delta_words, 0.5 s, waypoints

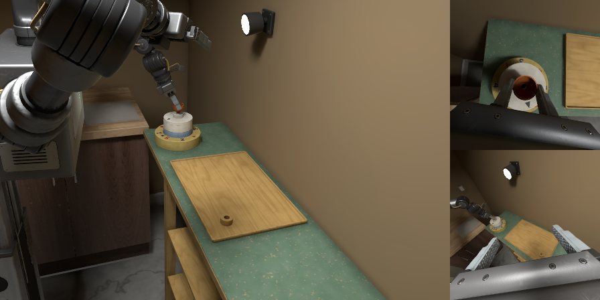R -82 214 939, 40 50 77, 90 -7 -42, 110. L -161 627 1596, 44 89 10, 23 -1 -97, 44. Base. Camera 797, 3 46 89, 100 -6 0

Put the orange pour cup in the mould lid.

L down 8 tipaway 0 open 20 B500500500
